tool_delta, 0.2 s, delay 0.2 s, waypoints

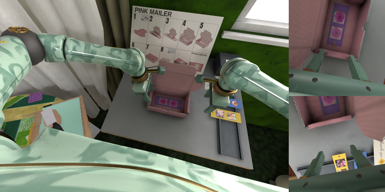R 274 492 246, 2 100 4, 22 -5 98, 66. L 27 508 301, 33 94 -8, -23 0 -97, 59. Base. Camera 1376, 0 87 50, 100 0 0

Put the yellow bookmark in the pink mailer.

R405499527498500500500 L497501506500499500501 B499500500
